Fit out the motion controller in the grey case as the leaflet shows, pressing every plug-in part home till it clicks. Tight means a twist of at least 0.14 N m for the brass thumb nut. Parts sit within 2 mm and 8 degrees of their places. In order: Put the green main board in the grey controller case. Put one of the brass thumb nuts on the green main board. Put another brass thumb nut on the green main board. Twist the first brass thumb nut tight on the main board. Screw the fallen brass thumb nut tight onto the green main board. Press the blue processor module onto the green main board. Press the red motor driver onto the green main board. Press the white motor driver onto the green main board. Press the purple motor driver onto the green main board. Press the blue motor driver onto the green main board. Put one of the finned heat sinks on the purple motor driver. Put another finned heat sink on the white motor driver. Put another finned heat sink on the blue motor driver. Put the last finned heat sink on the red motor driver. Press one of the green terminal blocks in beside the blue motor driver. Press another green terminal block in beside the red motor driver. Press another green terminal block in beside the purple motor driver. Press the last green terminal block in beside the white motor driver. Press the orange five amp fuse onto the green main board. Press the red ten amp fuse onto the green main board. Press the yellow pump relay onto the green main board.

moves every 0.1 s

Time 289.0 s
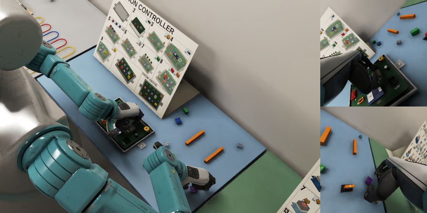C551 R530776388503600500600497506023t516521606i517573607m506543575e513709316 L479775446504600505424506436004t518468607i519442609m506455563e405723479

L500500501
L500501500
L500502500
L500503500
hold
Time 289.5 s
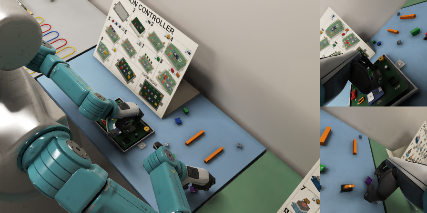C551 R530776388503600500600497506023t516521606i517573607m506543575e513709316 L479775446504600505424506436004t518467607i519442609m506455563e405723479

L500501501
L500500502
L500500502
L500500502
L502499502
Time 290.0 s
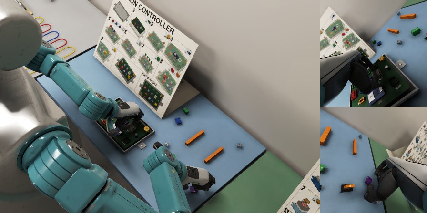C551 R530776388503600500600497506023t516521606i517573607m506543575e513709316 L479774446504600505424506436004t518467607i519442609m506455563e405723479

hold
L501500501
L501501500
L501502500
L500503500
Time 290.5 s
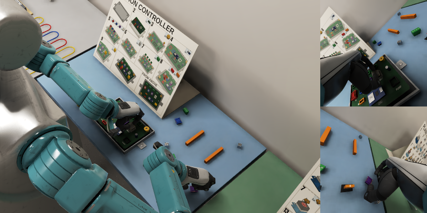C551 R530776388503600500600497506023t516521606i517573607m506543575e513709316 L479774446504600505424506436004t518467607i519442609m506455563e405723479

L500503500
hold
hold
L499502500
hold
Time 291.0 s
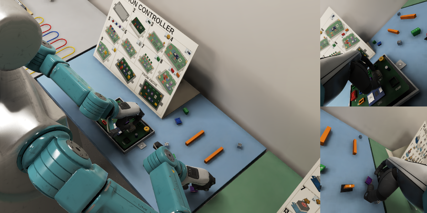C551 R530776388503600500600497506023t516521606i517573607m506543575e513709316 L479775446504600505424506436004t518467607i519442609m506455563e405723479

hold
L501501501
L501500501
hold
L503499501
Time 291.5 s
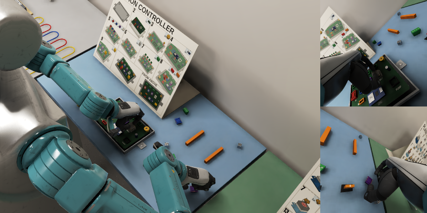C551 R530776388503600500600497506023t516521606i517573607m506543575e513709317 L479774446504600505424506436004t518467607i519442609m506455563e405723479

L502499500
L501499500500499499500
L500501500
hold
L501502500
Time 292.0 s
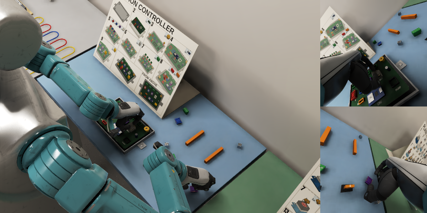C551 R530776388503600500600497506023t516521606i517573607m506543575e513709316 L479775446504600505424506435004t518467607i519442609m506455563e405724479

L501503500
hold
L502501501
L503500500
L502500500
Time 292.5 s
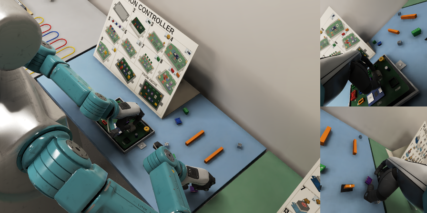C551 R530776388503600500600497506023t516521606i517573607m506543575e513709317 L480775446504600505424506435004t518468607i519442609m506455563e405724478

L500500500
L500501500
L500502499
hold
L501502500
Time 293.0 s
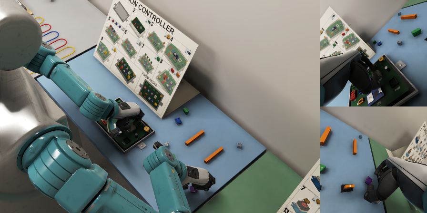C551 R530776388503600500600497506023t516521606i517573607m506543575e513709316 L480775446505600505424506435004t518467607i519442609m506455563e405724478

L502502500
L502500499
L500500498
L500501499
L499502499
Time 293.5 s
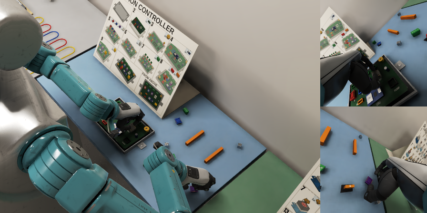C551 R530777388503600500600497506023t516521606i517573607m506543575e513709316 L480775446504600505424506435004t518467607i519442609m506455563e405724478

L499502500
hold
L500503500
hold
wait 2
L500501499
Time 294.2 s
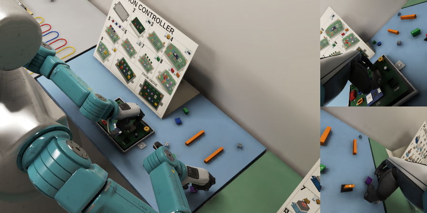C551 R530776388503600500600497506023t516521606i517573607m506543575e513709317 L480775446505600505424506435004t518467607i519442609m506455563e405724478

L500500499
L500501500
hold
L500502500
hold
L500503500
hold
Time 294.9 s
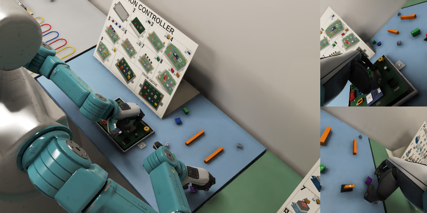C551 R530776388503600500600497506023t516521606i517573607m506543575e513709316 L480775446505600505424506435004t518467607i519442609m506455563e405724478

L500502500
L500502500499500500500
L500501500
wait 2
L501502499
L501501499
L500500499
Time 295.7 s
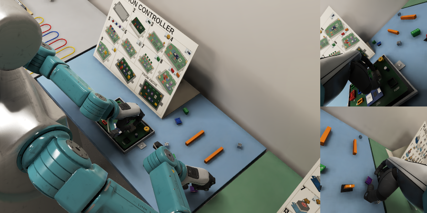C551 R530776388503600500600497506023t516521606i517573607m506543575e513709317 L480775446505600504424506435004t518467607i519442609m506455563e405724478

hold
hold
L499501499
L500502500
L500502500
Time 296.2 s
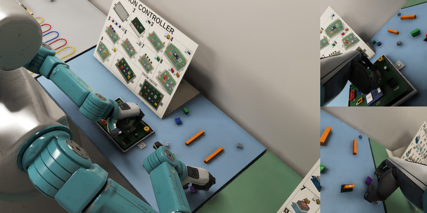C551 R530776388503600500600497506023t516521606i517573607m506543575e513709316 L480775446505600504424506435004t518467607i519442609m506455563e405724478

L500502499
L500501498
L499500499
L499500500
L500501501
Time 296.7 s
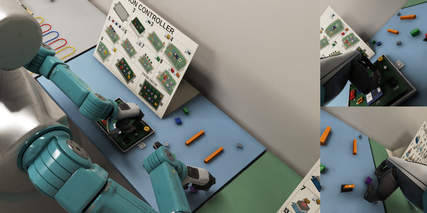C551 R530776388503600500600497506023t516521606i517573607m506543575e513709316 L479775445505600504424506435004t518467607i519442609m506455563e404724478

hold
L500502501
L500503501
L500502501
L499501501t500496497i501509494
hold
L498500502
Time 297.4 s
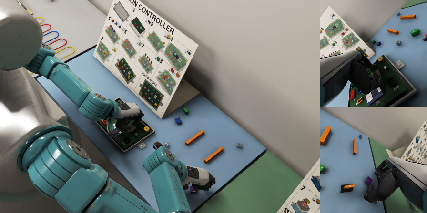C551 R530777388503600500600497506023t516521606i517573607m506543575e513709316 L479775445505600503424506435004t518467607i518441609m506455563e404724478

L498499503
hold
L500499502
hold
L501500501
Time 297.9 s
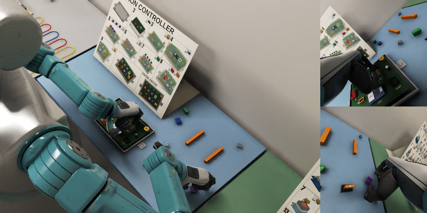C551 R530776388503600500600497506023t516521606i517573607m506543575e513709316 L479774446504600504424506435004t519468607i518442608m506455563e404724479

hold
hold
hold
L501500501500501500500
L502500502496504502500
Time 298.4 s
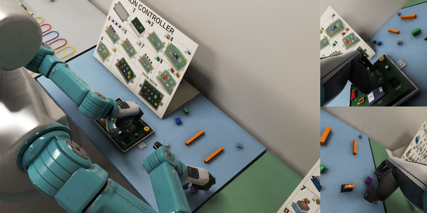C551 R530776388503600500600497506023t516521606i517573607m506543575e513709316 L479774446504600503423505436004t519468607i518442608m506455563e404724479

L503500504493507505500
L502501504494505504500
L502502503t498495497
L501503502
L501504502
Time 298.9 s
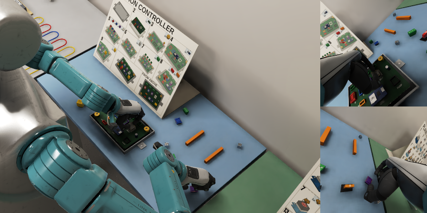C551 R530776388503600500600497506023t516521606i517573607m506543575e513709316 L479775446500600496420498440004t519468607i518442608m506455563e403722481

L501504503500500500500
hold
hold
L501502503
L501501504
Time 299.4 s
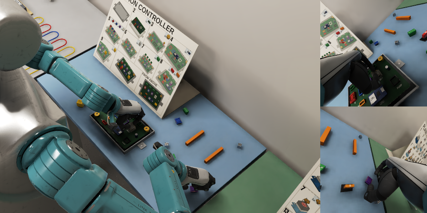C551 R530776388503600500600497506023t516521606i517573607m506543575e513709317 L479775446500600496420497441004t519468607i518442608m506455563e403723481

L501501505
L500502505
L499502503
L499502501
L501503500
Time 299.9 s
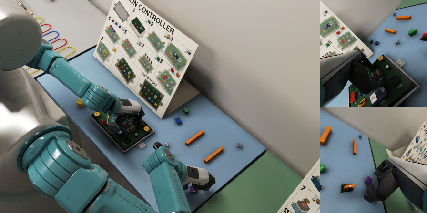C551 R530776388503600500600497506023t516521606i517573607m506543575e513709316 L479775447500600496420498440004t519468607i518442608m506455563e403723481

L502503499
L503503502
L503503504
L501503505
L500503505
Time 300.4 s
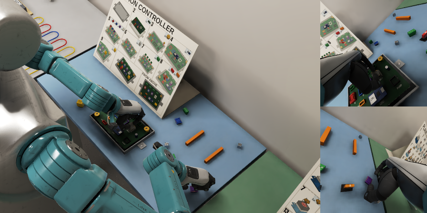C551 R530776388503600500600497506023t516521606i517573607m506543575e513709317 L479775446500600496420497441005t518468607i518442608m506455563e403723481

L500504504
L500504503
hold
hold
L500502503
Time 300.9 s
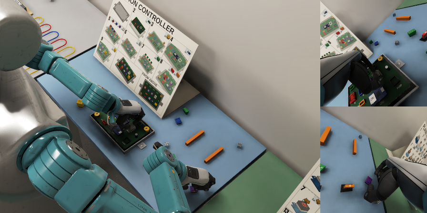C551 R530776388503600500600497506023t516521606i517573607m506543575e513709316 L479775446500600496420497441005t518468607i518442608m506455563e403723481

L501500503
L502499503500499501500
L502500503501499502500
L502501503t498494496i502508496
L502503503
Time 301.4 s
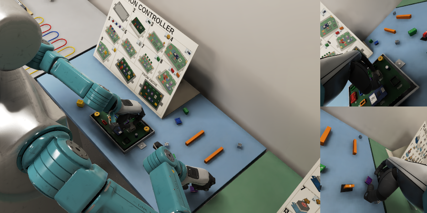C551 R530776388503600500600497506023t516521606i517573607m506543575e513709317 L479774446498600496420496440004t518468607i519443608m506455563e404723481

L502504503
hold
L502505503
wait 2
L502503504
L502502505
hold
L501502506
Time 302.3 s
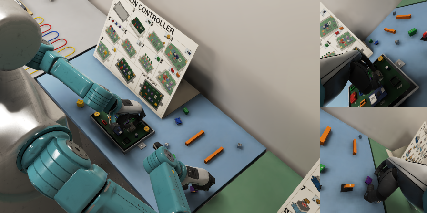C551 R530776388503600500600497506023t516521606i517573607m506543575e513709316 L480775446498600496420496440004t518468607i520443608m506455563e404723481

L500503504
L500503502
L502503501
L503503501
L504503503
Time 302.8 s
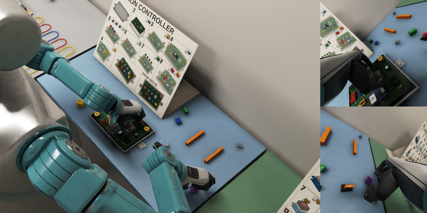C551 R530776388503600500600497506023t516521606i517573607m506543575e513709317 L480775446498600496420496440004t518468607i519443608m506455563e404723480

L504504504e502497502
L503504505
R501501501 L501504505
hold
L502505504
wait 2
